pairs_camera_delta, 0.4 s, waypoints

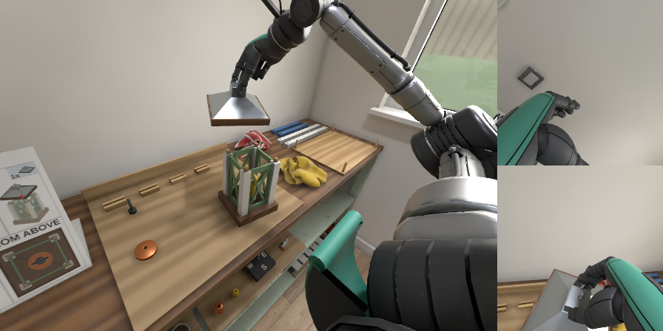R -24 -200 491, -50 70 51, -18 -66 73, 31, tips 13 31 127, 22 76 128, 3 77 128, -10 40 66, -22 39 60. L -502 -35 -13, 55 -45 70, 82 42 -38, 96, tips 15 12 123, 21 -106 124, 4 -106 125, -13 -107 122, -28 -104 102. Base. Head -44 30. Camera 499, 7 -83 -56

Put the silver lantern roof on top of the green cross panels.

R: position x=+44 y=+78 z=+14 rotation rx=-4.0 ry=-15.2 rz=-15.4 grip=-15 thumb thumb_x=+1 thumb_y=+24 thumb_z=-7 index index_x=+0 index_y=-10 index_z=-1 middle middle_x=+1 middle_y=-12 middle_z=-3 ring ring_x=+0 ring_y=+0 ring_z=-1 little little_x=+1 little_y=+0 little_z=+0 | L: position x=+0 y=+0 z=+0 | base forward=+0 left=+0 turn_left=+0.0 | head pan=+0.1 tilt=+0.0
